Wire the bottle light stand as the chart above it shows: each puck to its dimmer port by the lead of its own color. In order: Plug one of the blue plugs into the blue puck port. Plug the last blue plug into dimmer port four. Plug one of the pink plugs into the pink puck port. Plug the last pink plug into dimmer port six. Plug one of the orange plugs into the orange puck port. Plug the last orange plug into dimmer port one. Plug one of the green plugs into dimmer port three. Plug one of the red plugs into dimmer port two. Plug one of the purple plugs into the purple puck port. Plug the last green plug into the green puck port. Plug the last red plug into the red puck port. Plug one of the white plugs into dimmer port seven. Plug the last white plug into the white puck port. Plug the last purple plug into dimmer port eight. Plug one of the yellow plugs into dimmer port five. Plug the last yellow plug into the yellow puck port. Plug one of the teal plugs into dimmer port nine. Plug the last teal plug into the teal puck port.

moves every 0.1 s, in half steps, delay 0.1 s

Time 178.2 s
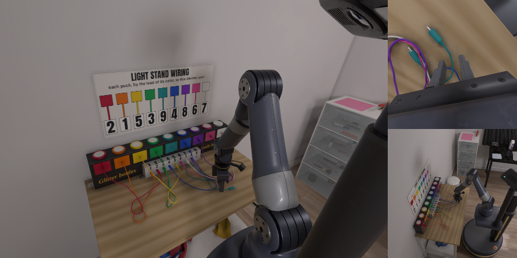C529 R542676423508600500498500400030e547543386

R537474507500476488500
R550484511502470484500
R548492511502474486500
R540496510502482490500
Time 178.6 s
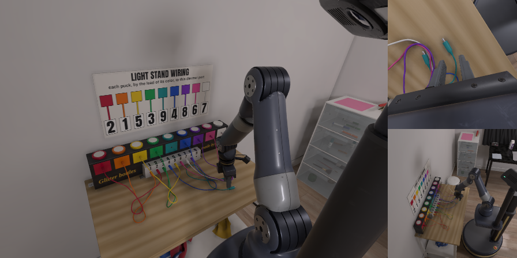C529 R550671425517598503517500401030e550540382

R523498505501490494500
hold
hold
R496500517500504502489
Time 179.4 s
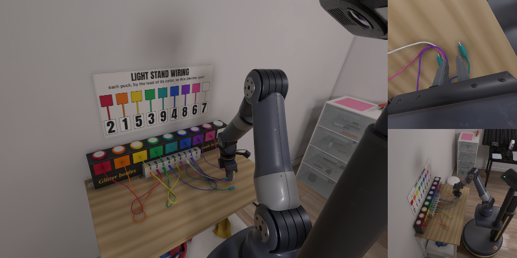C529 R552671435517598503516500401019e551542386

R488500540499510504500
R493500521500504502500
hold
hold
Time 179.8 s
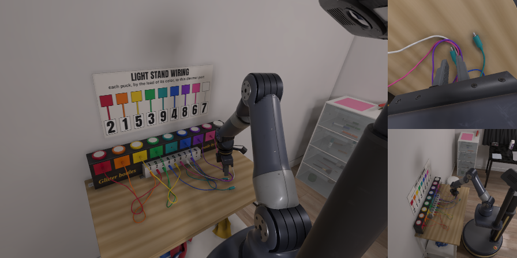C529 R549671443514599501510500401019e551546391

hold
R502508500
R504518499
R504528499
R504532497
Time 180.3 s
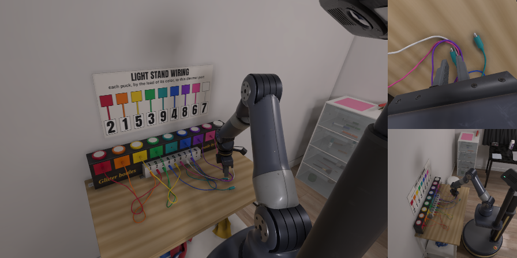C529 R550673443514599501511500401019e551547392

R502530498
R500522498
R500512500
hold
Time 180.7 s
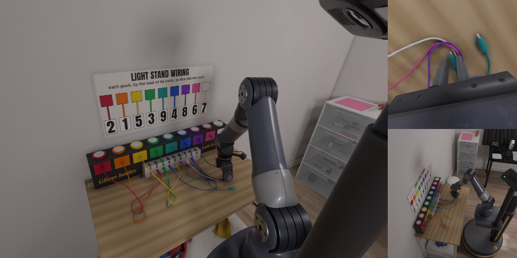C529 R550680442514599501511500401019e550550396

hold
R500502500500500502481
hold
hold
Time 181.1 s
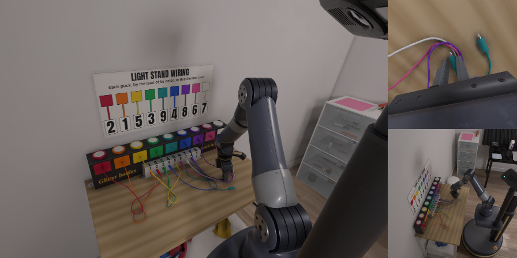C529 R550680442514599501511500401014e550551396

hold
hold
hold
R502486498
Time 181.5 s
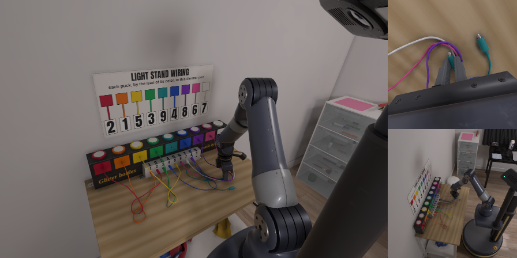C529 R550680442513599501511500401012e550550396

R501466496502496500500
R494442501500482500500
R481426507500464500500
R461428520500442500500
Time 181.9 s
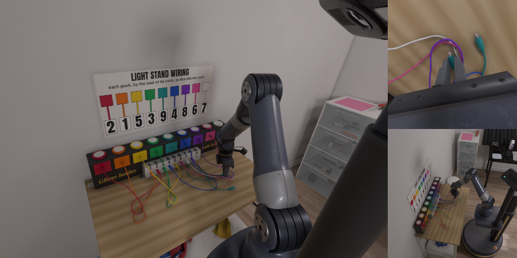C529 R549671443513599503520500402012e551546391

R444440533498424500500
R437454540498418502500
R435464540500418502500
R435470538500418502500
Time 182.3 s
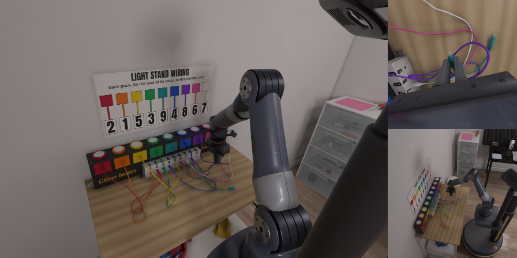C529 R537658450509599509570500429012e548542385

R435474538498414502500
R435478538498414502500
R435486540500416502500
R443508537500420500500
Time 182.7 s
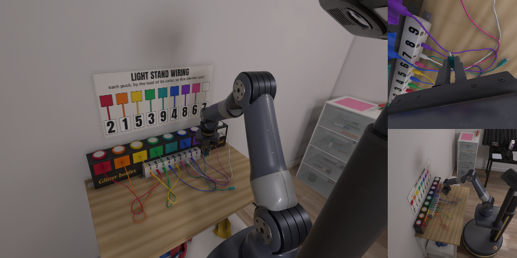C529 R522653459502599512599500485012e544544387

R458534531500428500500
R479556523500432500500
R501566520500440500500
R518556524500456502500
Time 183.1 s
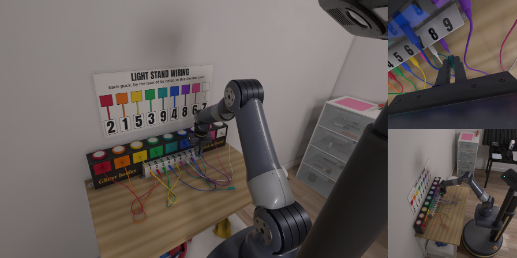C529 R514662466496599510592500539012e540552395

R528540528500474500500
R518532526
R503530518
R497518509
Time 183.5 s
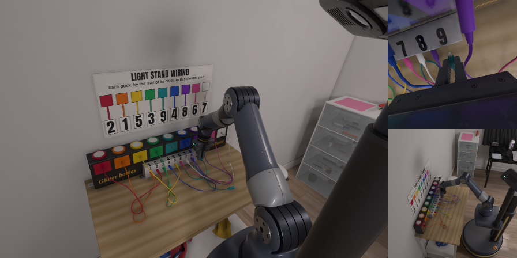C529 R518672471494599509584500554012e541560402

hold
hold
hold
hold
R498500502
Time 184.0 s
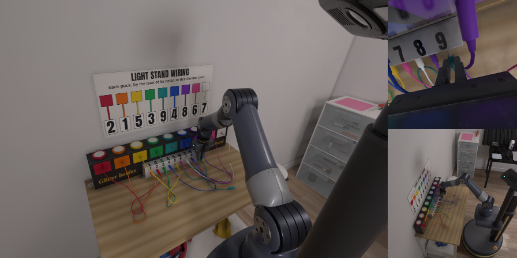C529 R518674472495599509584500554012e540562404

R495502507
R493502507
R493498509
R493496509
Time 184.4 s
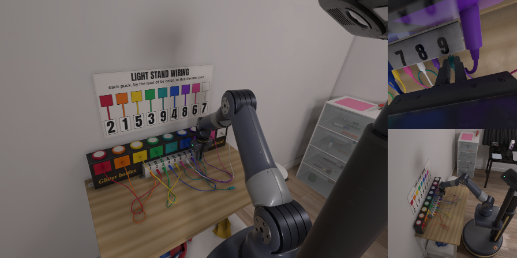C529 R517674474495599509584500554012e540563405

R493498509500500502500
R494498511
R492498513
R490498516
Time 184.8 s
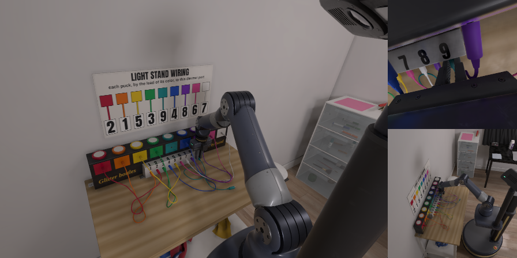C529 R516674475495600508584501553012e539565406

R488498516
R490498514
hold
R498498502
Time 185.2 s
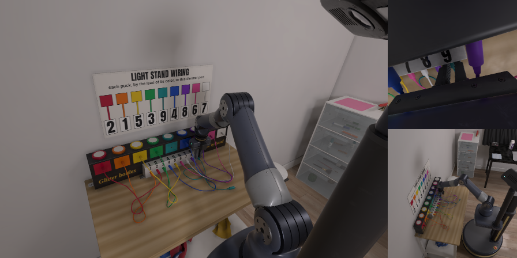C529 R515674476495600507584500554012e539566406

R502498498
R501498496
hold
hold
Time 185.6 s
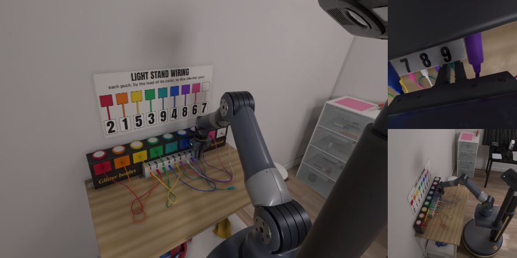C529 R515674476494599509585500553012e539565406

R501498496500498500511
hold
R502498498500500500500
R502498500
R502488498
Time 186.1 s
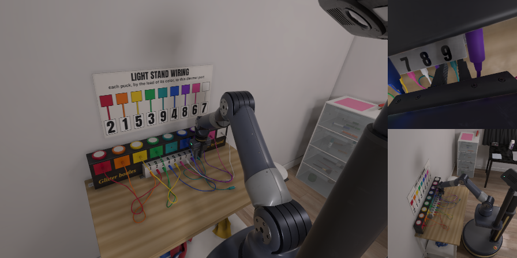C529 R515674476494599509584500554023e539565406

R502472498
R503448495500500500507
R505424493
R508406489500504500500
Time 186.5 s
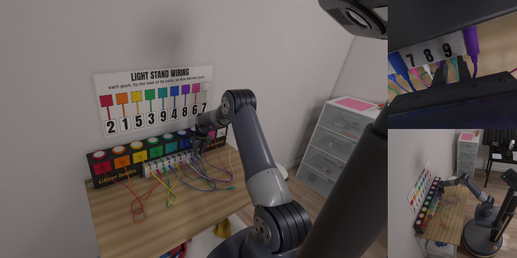C529 R515668476494599509584500554023e540562403

R513402480500510500500
R522418468500522502500
R532454457502538502500
R544488445502554500500
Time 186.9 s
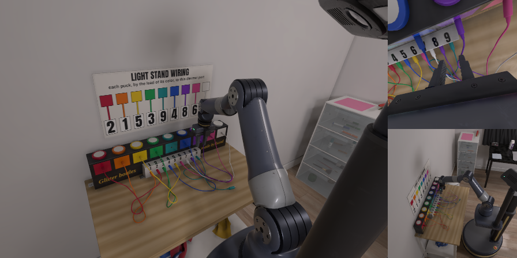C529 R518649472494599510589500546030e543550394

R555512433502570500500
R562526430504582501500
R563532434504586499500
R561534436504586497500
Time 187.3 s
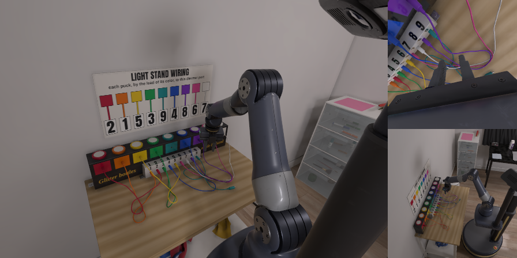C529 R529650458500599514600500497030e548541384

R561536436504588497500
R563538434504588497500
R563538432504586497500
R566542427503582495500
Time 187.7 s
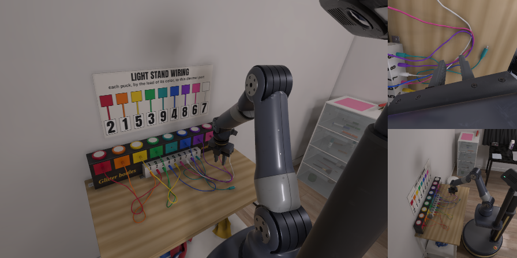C529 R542658444511598514578500437030e550538380

R563542432501568496500
R549542446500548498500
R528536470500522498500
R512524484500506498500
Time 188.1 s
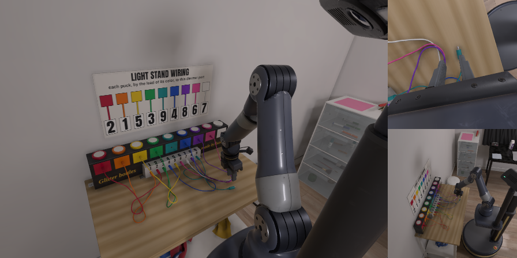C529 R555667430518598508537500407030e553538381

R505510493
R502500500
hold
hold
R498510498
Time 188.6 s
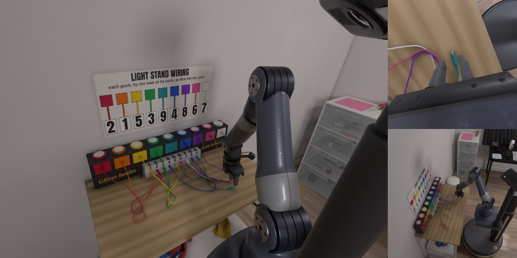C529 R557671428520598507534500406030e553539382

R495520497
R495530495
R497536494500502500500
R498532498
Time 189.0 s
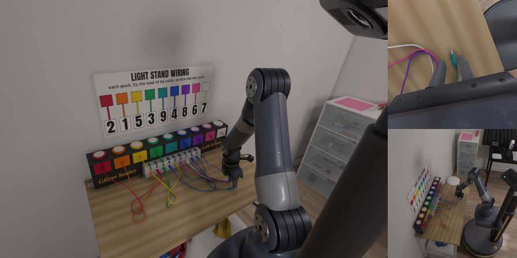C529 R556675427520598507534500406030e552542386

R498524500
R500512498
hold
hold
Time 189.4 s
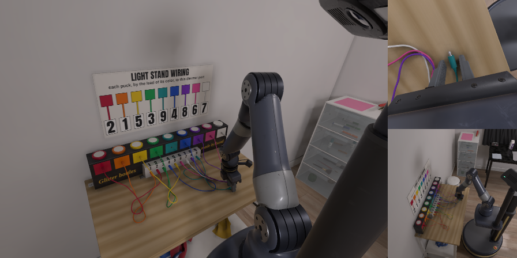C529 R555680427520598507533500406030e550545390

R502500500500500500470
hold
hold
hold
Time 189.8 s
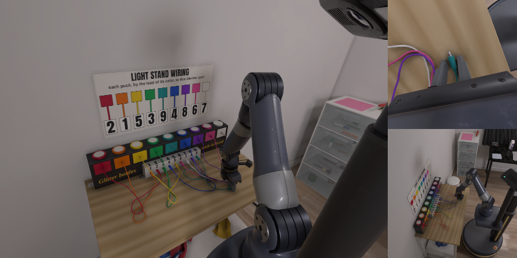C529 R556680427520598507533500406018e550545390

hold
hold
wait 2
R502482498
R499462496500498502500
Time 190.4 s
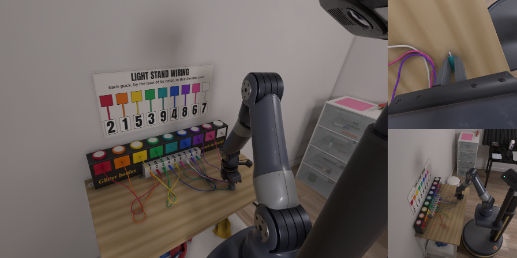C529 R556680427520598507533500406012e550545390

R488440500500486502500
R473428506500470500500
R440430519500450500500
R412444533500434500500
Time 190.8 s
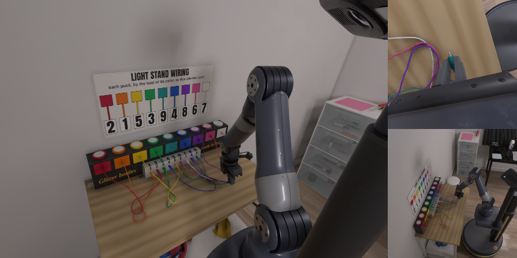C529 R553668427518598509544500410012e551538380

R397456542500422500500
R395468542500418502500
R393470542500414502500
R397472540500414500500
